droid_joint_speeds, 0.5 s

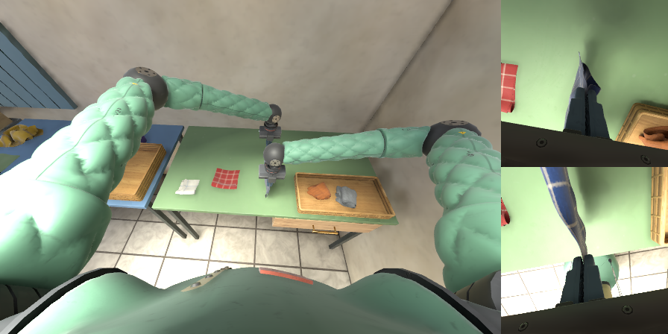R joints 73 41 -104 123 64 -76 88, 563 -92 987, 1 0 -100, -4 -100 0, 2. L joints 87 11 -115 79 91 -64 68, 815 -102 987, 0 0 -100, -4 -100 0, 2. Torso joints 915. Base. Head 0 52. Camera 144 -2 1666, 61 0 -80, 0 -100 0

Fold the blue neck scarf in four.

[-0.02, 0.23, -0.07, 0.18, -0.08, 0.03, -0.02, 1.00, -0.01, -0.13, -0.01, 0.05, -0.03, 0.00, 0.17, 1.00, 0.001, 0.000, 0.000, 0.002, 0.00, 0.00]
